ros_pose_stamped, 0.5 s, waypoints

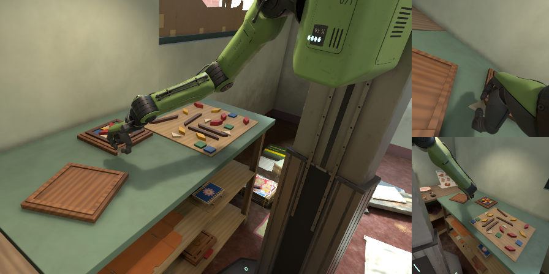R 375 -512 56, 2 -4 -100, 34 -94 4, 12, tips 17 27 107, 18 65 109, 6 44 68, -10 41 60. Base. Camera 665 294 572, -57 -67 -47, -79 61 9
pose: {position: {x: 0.3753, y: -0.5123, z: 0.0564}, orientation: {x: 0.985, y: 0.172, z: 0.005, w: 0.019}}
gripper: {position: 0.0121}
thumb: {thumb_x: 0.0173, thumb_y: 0.0271, thumb_z: 0.1069}
index: {index_x: 0.0175, index_y: 0.0648, index_z: 0.1087}
middle: {middle_x: 0.0064, middle_y: 0.0436, middle_z: 0.0682}
ring: {ring_x: -0.0100, ring_y: 0.0413, ring_z: 0.0605}
base: {forward: 0.0000, left: 0.0000, turn_left: 0.000}

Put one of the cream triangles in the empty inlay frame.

pose: {position: {x: 0.3763, y: -0.5112, z: 0.0561}, orientation: {x: 0.985, y: 0.172, z: 0.005, w: 0.020}}
gripper: {position: 0.0000}
thumb: {thumb_x: 0.0170, thumb_y: 0.0281, thumb_z: 0.1057}
index: {index_x: 0.0175, index_y: 0.0603, index_z: 0.1069}
middle: {middle_x: 0.0063, middle_y: 0.0436, middle_z: 0.0689}
ring: {ring_x: -0.0100, ring_y: 0.0409, ring_z: 0.0607}
base: {forward: 0.0000, left: 0.0000, turn_left: 0.109}
